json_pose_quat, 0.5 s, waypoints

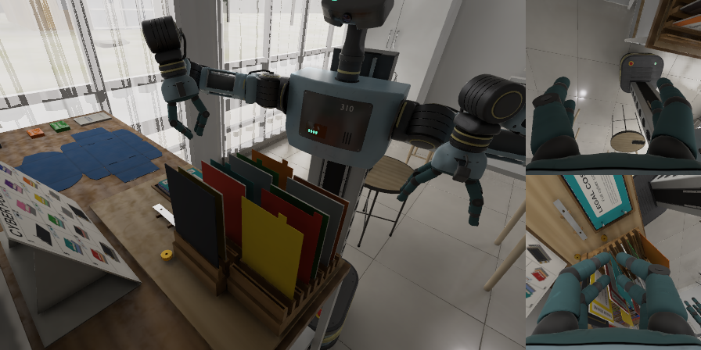R 397 -268 284, -3 27 -96, -80 57 18, 7, tips 19 -12 131, 19 11 131, -19 12 131, -19 -12 131. L 273 298 234, 0 0 -100, 0 -100 0, 112, tips 19 66 131, 19 -66 131, -19 -66 131, -19 66 131. Base. Camera 854 209 576, -72 -42 -55, -53 85 5
{"right": {"position": [0.397, -0.268, 0.284], "rotation": [0.046, -0.447, 0.884, 0.127], "gripper": 0.007, "thumb": [0.019, -0.012, 0.131], "index": [0.019, 0.011, 0.131], "middle": [-0.019, 0.012, 0.131], "ring": [-0.019, -0.012, 0.131]}, "left": {"position": [0.273, 0.298, 0.234], "rotation": [0.001, -1.000, 0.000, 0.001], "gripper": 0.112, "thumb": [0.019, 0.066, 0.131], "index": [0.019, -0.066, 0.131], "middle": [-0.019, -0.066, 0.131], "ring": [-0.019, 0.066, 0.131]}, "base": [0.000, 0.000, 0.000]}

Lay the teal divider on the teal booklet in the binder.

{"right": {"position": [0.439, -0.151, 0.308], "rotation": [0.047, -0.614, 0.788, -0.024], "thumb": [0.019, -0.011, 0.130], "index": [0.019, 0.012, 0.131]}, "left": {"position": [0.273, 0.299, 0.234], "rotation": [0.000, -1.000, 0.000, 0.001]}}
